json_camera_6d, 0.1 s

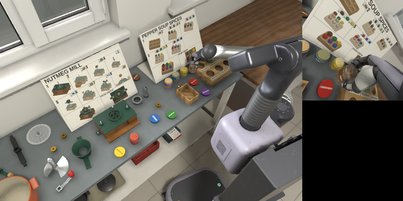R 241 -199 1283, 0 61 79, -29 -76 59, 40, tips 13 14 105, 20 67 105, 4 66 105, -8 36 48. Base. Camera 1019, 0 -61 -79
{"arm": {"position": [0.241, -0.199, 1.283], "rotation": [-0.958, 0.227, -0.175, -0.287, -0.758, 0.585], "gripper": 0.040, "thumb": [0.013, 0.014, 0.105], "index": [0.020, 0.067, 0.105], "middle": [0.004, 0.066, 0.105], "ring": [-0.008, 0.036, 0.048]}, "base": [0.000, 0.000, 0.000]}

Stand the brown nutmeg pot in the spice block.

{"arm": {"position": [0.280, -0.234, 1.315], "rotation": [-0.979, 0.160, -0.124, -0.202, -0.775, 0.599], "gripper": 0.025, "thumb": [0.016, 0.051, 0.091], "index": [0.018, 0.045, 0.100], "middle": [0.005, 0.046, 0.099], "ring": [-0.008, 0.037, 0.047]}, "base": [0.000, 0.000, 0.000]}
